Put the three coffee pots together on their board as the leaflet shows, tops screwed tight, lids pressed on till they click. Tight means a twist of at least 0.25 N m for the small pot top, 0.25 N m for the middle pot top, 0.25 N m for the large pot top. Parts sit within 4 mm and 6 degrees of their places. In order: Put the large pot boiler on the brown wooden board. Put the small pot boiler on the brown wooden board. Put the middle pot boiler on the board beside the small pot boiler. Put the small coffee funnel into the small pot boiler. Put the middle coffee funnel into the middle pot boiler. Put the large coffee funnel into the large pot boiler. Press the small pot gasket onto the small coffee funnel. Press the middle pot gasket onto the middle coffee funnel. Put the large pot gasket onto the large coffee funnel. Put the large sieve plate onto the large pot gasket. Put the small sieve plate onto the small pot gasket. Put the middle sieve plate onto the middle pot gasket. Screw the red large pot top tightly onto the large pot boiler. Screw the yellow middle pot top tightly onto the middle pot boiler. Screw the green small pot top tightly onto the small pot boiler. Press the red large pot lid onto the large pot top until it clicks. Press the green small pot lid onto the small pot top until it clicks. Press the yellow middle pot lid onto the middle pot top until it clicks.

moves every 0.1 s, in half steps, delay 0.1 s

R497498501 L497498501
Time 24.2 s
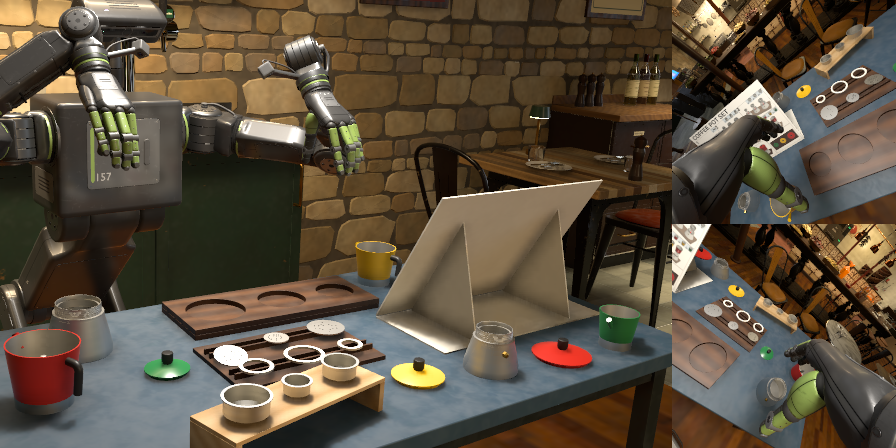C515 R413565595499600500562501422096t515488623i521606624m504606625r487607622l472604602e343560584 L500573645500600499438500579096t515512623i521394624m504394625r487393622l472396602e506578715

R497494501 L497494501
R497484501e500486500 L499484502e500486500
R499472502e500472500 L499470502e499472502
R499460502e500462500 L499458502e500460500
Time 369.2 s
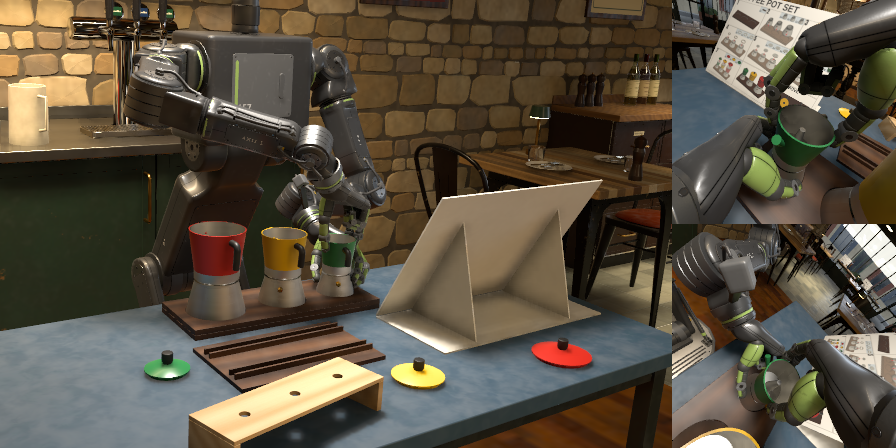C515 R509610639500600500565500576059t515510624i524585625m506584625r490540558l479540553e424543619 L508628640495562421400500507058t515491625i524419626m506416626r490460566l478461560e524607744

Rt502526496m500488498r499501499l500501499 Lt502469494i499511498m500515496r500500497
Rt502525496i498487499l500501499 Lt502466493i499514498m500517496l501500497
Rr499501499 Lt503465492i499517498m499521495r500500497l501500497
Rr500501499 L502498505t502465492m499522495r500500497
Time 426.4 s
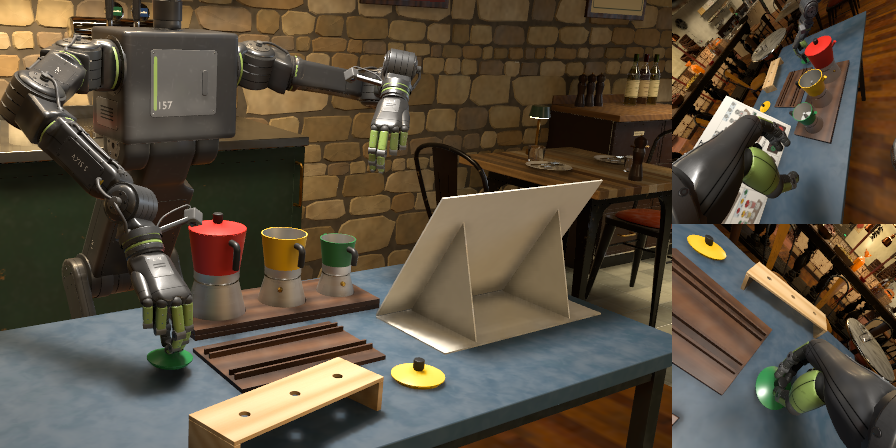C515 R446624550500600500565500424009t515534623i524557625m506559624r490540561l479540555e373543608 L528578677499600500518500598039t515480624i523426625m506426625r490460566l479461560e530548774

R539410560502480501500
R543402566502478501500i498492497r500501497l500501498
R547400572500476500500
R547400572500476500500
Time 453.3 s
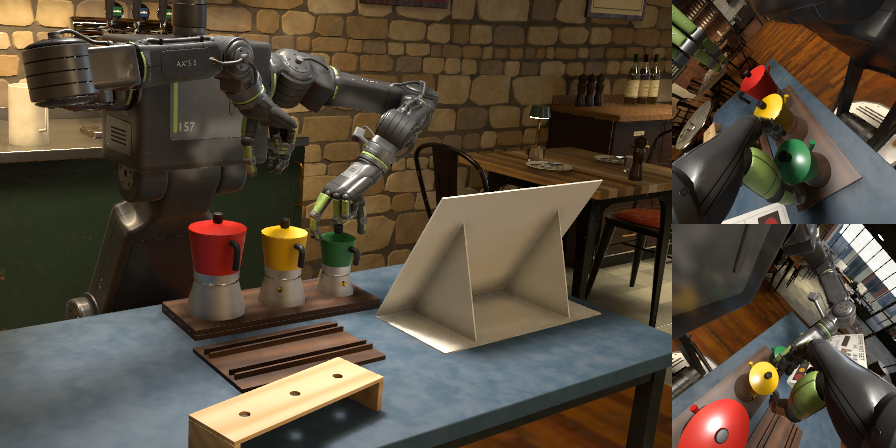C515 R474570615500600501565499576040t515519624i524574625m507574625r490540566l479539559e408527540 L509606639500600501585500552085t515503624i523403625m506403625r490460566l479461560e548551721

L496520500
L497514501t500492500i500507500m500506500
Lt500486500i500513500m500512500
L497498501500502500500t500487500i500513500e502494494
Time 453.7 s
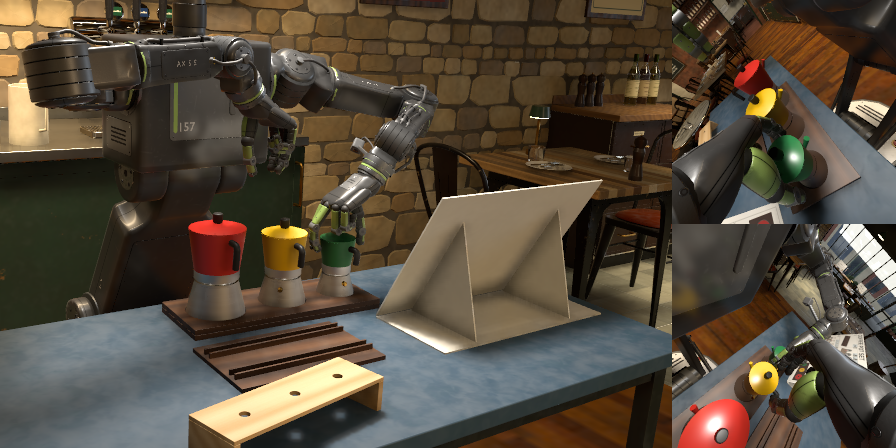C515 R474570615500600501565499576040t515519624i524574625m507574625r490540566l479539559e408527540 L509610639500600501585500552078t515500624i523407625m506406626r490460566l479461560e548552720

L497498501500504500500t500489500i500511500m500512500
L498498499498504499500t500497500i500501500m500500499
L497498501500508500500t500492500i500503500m500501499r500499498l500499498
L497498501500512500500t500486499i500506500m500503499r500500497l501500497
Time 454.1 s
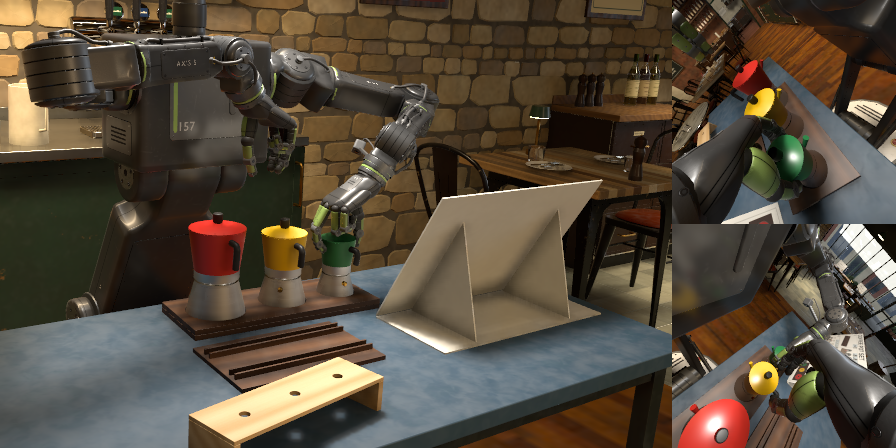C515 R474570615500600501565499576040t515519624i524574625m507574625r490540566l479539559e408527540 L509610639500600500587500550063t515492624i524414625m506414625r490460566l479461560e549552720

L498496499500520500500
L498496499500526500500t500485499i499510500m500508499r500500497l501500497
L496498500500522500500i499511500r500500497
L496496500500514500500t500489500i499508500m500506500r500500498
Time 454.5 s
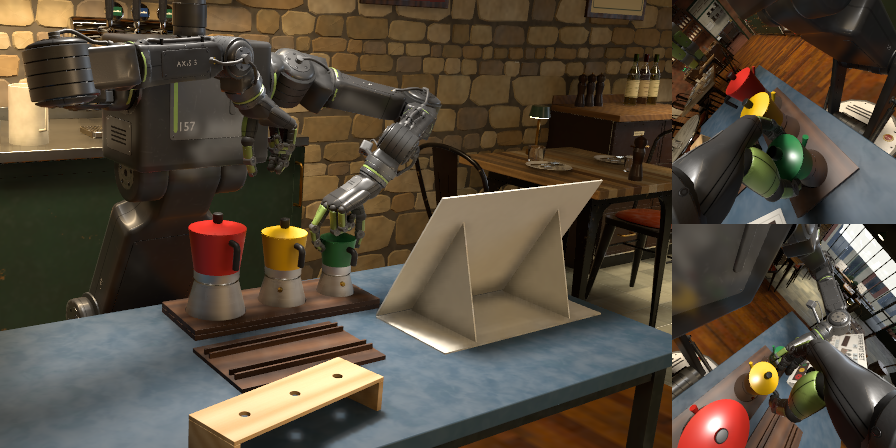C515 R474570615500600501565499576040t515519624i524574625m507574625r490540566l479539559e408527540 L509610639500600500593500538061t515490624i524414625m506414625r490460563l479461556e549554717

Lt500496500i500502500m500501500r500500501l500500501
Lt500501500i500498500m500498500r500500502
L497490501t500502500i500496500m500496500
L497482501t500504500i500494500m500494500
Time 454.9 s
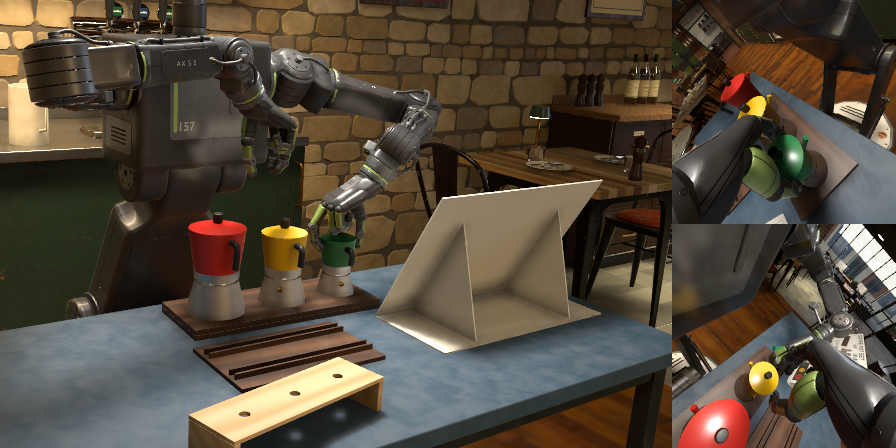C515 R474570615500600501565499576040t515519624i524574625m507574625r490540566l479539559e408527540 L509610639500600500595500532062t515491624i524414625m506414625r490460562l479461556e550555715

L496468499t500513500i500488500m500487500r500500502l500500502
L497456501i500492500m500491500
L504450506t500508500m500496500r500500502
L512446513t500501500i500501500l500500502
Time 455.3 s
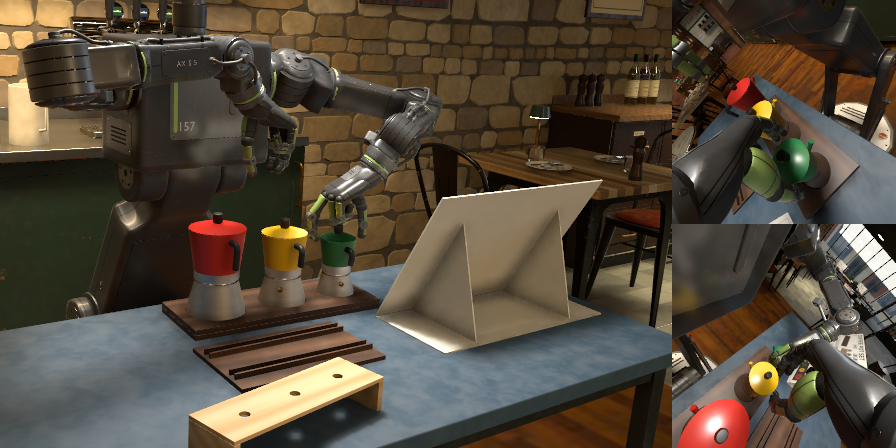C515 R474570615500600501565499576040t515519624i524574625m507574625r490540566l479539559e408527540 L509604639500600500595500532085t515502625i524402626m506402625r490460564l479461558e550553716

L531444530r500500501
L551442546
L562442555
L564444555
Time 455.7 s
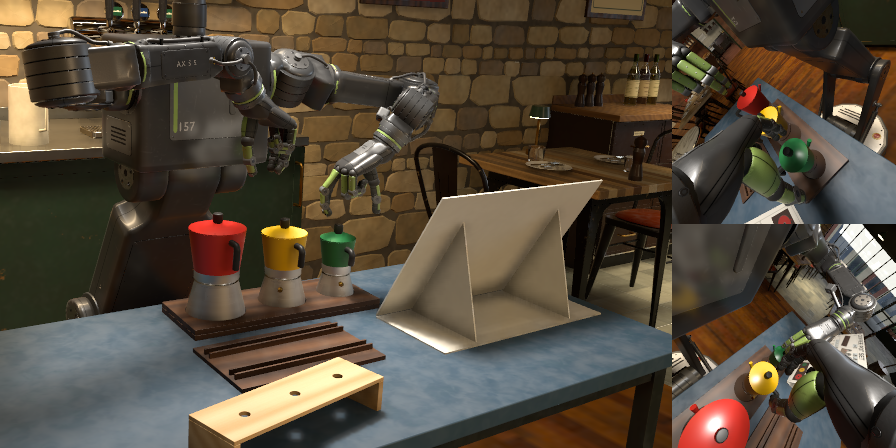C515 R474570615500600501565499576040t515519624i524574625m507574625r490540566l479539559e408527540 L518591646500600500595500532085t515503625i524403626m506403625r490460566l478461560e546542727

L550458543
L528472526
L513486511
hold
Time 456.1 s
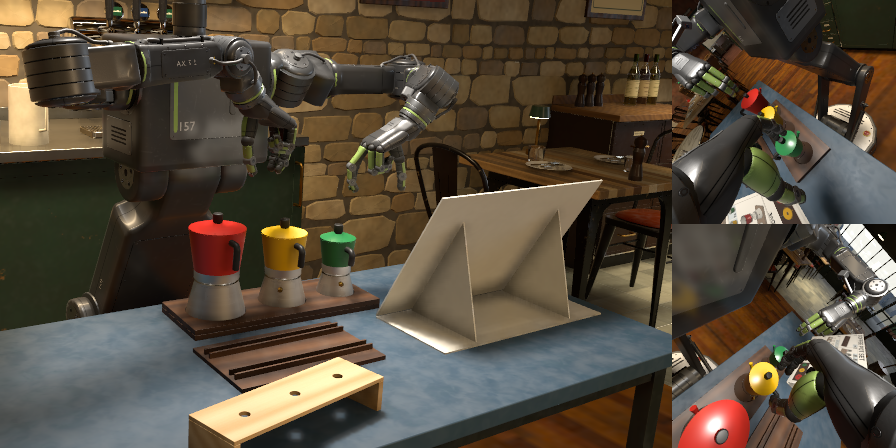C515 R474570615500600501565499576040t515519624i524574625m507574625r490540566l479539559e408527540 L528583654500600500595500532085t515503625i524403626m506403625r490460566l478461560e543537732

hold
hold
hold
hold
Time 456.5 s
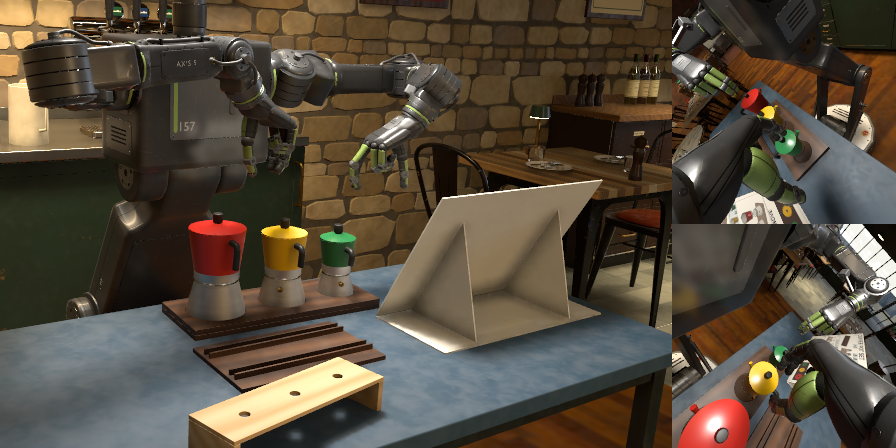C515 R474570615500600501565499576040t515519624i524574625m507574625r490540566l479539559e408527540 L528583654500600500595500532085t515503625i524403626m506403625r490460566l478461560e543537732

hold
hold
hold
hold
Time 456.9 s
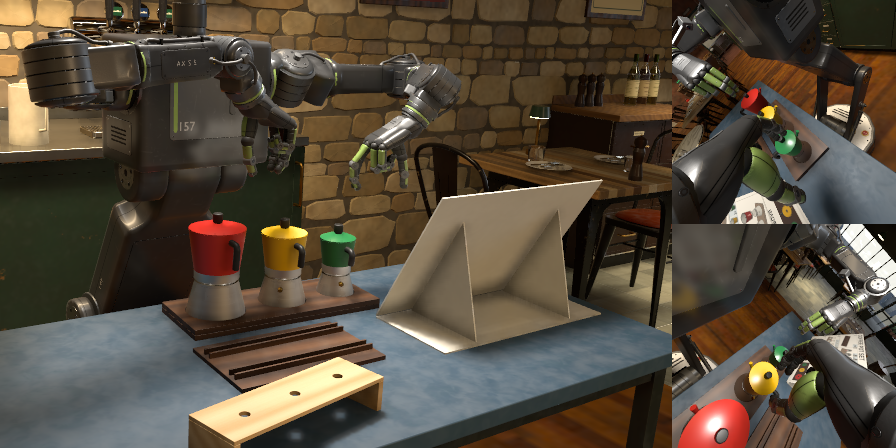C515 R474570615500600501565499576040t515519624i524574625m507574625r490540566l479539559e408527540 L528583655500600500595500532085t515503625i524403626m506403625r490460566l478461560e543537732

hold
hold
hold
hold
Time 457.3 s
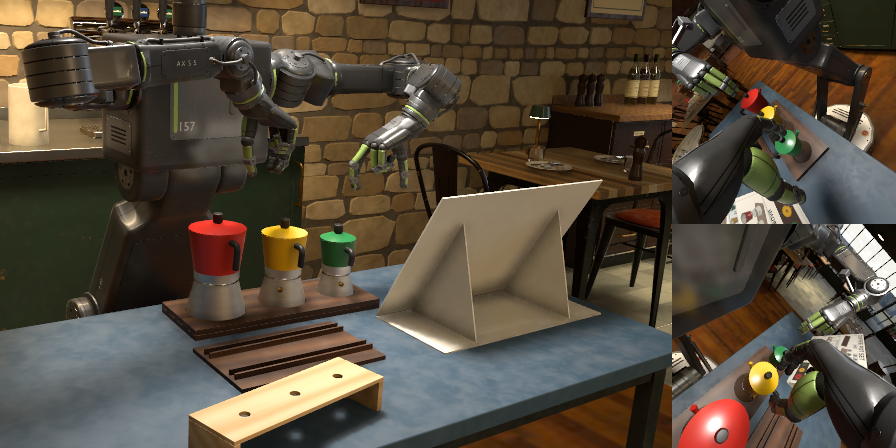C515 R474570615500600501565499576040t515519624i524574625m507574625r490540566l479539559e408527540 L528583654500600500595500532085t515503625i524403626m506403625r490460566l478461560e543537732

done
